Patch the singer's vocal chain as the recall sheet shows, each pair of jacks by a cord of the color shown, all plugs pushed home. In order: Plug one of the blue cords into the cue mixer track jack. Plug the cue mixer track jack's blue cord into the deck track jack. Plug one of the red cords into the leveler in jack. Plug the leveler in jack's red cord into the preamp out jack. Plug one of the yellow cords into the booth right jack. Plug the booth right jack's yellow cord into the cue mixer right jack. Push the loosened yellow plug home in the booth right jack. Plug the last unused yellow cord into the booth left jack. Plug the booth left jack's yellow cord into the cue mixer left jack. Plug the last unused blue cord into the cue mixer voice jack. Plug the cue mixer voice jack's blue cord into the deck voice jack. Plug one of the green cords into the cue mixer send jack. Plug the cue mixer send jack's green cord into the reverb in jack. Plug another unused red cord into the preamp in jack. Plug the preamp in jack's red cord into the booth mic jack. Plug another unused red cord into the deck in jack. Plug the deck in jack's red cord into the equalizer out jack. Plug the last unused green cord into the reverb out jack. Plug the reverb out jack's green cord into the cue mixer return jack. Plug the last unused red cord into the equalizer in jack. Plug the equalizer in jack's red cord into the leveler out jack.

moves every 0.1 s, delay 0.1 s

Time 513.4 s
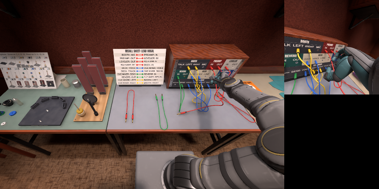C549 R600607368482580557569469566014t514521591i514558592m505537563e567551254 E500549

R449515484493468505500
R453523485492469504500e526519492
R461533487492469504500e529522501
R475545490492469503500
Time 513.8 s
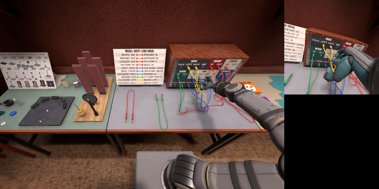C549 R582613362460583540544478587014t514521591i514558591m505537563e575557247 E500549

R490554494492469502500
R504561498491470501500
R512564500491471500500
R515566501492473499500
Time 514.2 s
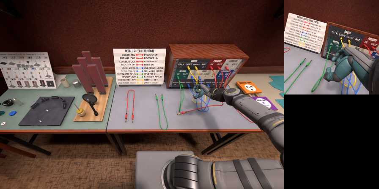C549 R576628358448584517511488599014t514521591i514558591m505537563e587567252 E500549

R514566500492475498500
R509566499493478498500
R504561498494482498500
R499550498496487499500
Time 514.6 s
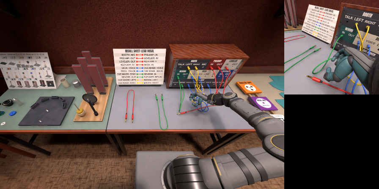C549 R580650357448585493482497598014t514521591i514558592m505537563e596582265 E500549

R496537498
R494524498499497499500
R495515499500499499500
R496509499
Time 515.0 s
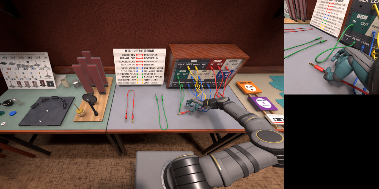C549 R580664356449585484471500596014t514521591i514558592m505537563e598591271 E500549

hold
R499502500
hold
hold
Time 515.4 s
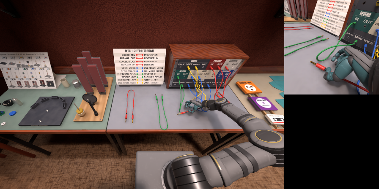C549 R579667356450585484470500595014t514521591i514558592m505537563e598592271 E500549

hold
R497502499500501500500
R495505498500502500500
R491509496500505499500
R489513495500507499500
R488516494501508499500
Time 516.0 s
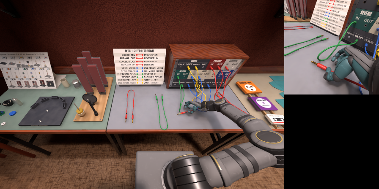C549 R577668355450585485472500596014t514521591i514558592m505537563e598592270 E500549

R490518495501507500500
R493516497
R496513499500502500500
R498508500
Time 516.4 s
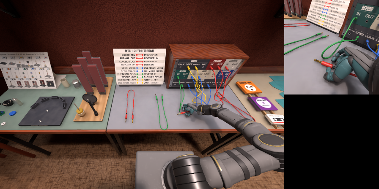C549 R574674354449586490480500598014t514521591i514558592m505537563e599592268 E500549

R499505500
R499503500
hold
hold
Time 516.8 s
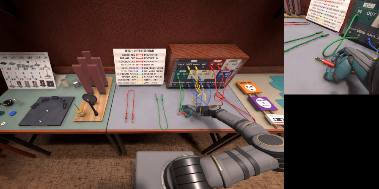C549 R574676353449586490480500598014t514521590i514558591m505537563e599594268 E500549

hold
hold
Rt500502500i500497500
Rt500505500i500495500
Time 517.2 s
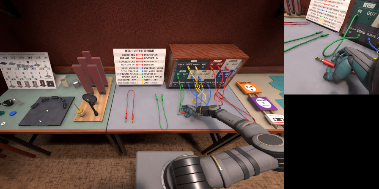C549 R574676354449586490480500598014t514521590i515558591m505537563e599593269 E500549

hold
Ri501495500
Ri501496500
Ri500496500
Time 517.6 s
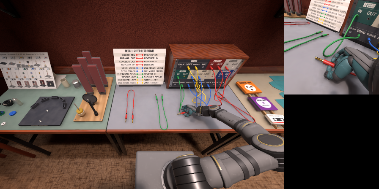C549 R573676353449586490480500598007t515525590i515553591m505536562e599593269 E500549

Rt499502500i500496500
Rt499503500i500496500
Rt500499500i500500501
Rt500503499i501496498m500500499
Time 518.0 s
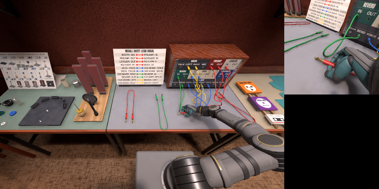C549 R573676354449586490480500598004t515527590i515549592m505536562e599594269 E500549

Rt500508497i501493496m500500497
Rt501511495i502490494
Ri502491495m500500497
Ri502490495m500500497
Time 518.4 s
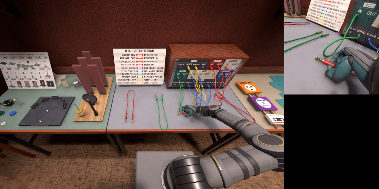C549 R573676353449586490480500598002t515528589i516547591m505537560e599594268 E500549

hold
Rm500500497
hold
hold
Rm500500498
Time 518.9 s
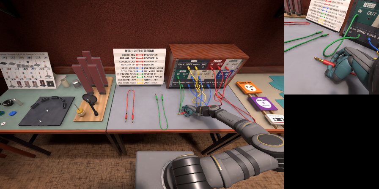C549 R573676353449586490480500598002t515528590i516547591m505537555e599594269 E500549

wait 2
R501497501m500501499
R501492501
R503483501t501508497i501492496m500501499
R504474502500502500500t500505498i500495497
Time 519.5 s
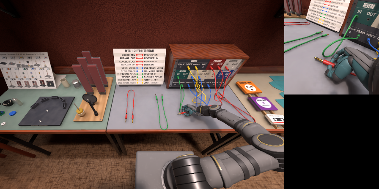C549 R574675353449586490480500598002t515528590i516547591m505538553e599593268 E500549

R507461504500507499500t500504499i500496498
R508451507500513499500
R510441510500519498500
R512436511500524498500
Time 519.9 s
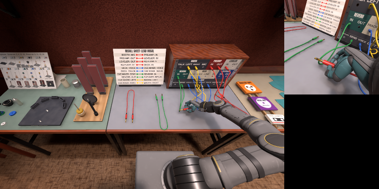C549 R576662355450586494489500599003t515527590i515547591m505538553e597585266 E500549

R512433512500528498500
R512433512500531498500
R512434512499533498500t501505498
R512435512499534498500t501506497i501494497
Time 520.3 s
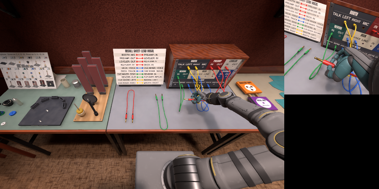C549 R580641359453587510520500598003t515527590i516547591m505538553e587568261 E500549

R511437512499535498500t501508496i501493496
R511438512498535498500i502492496
R510439513498535497500t501509496i502491495
R511439514498535497500t501510495
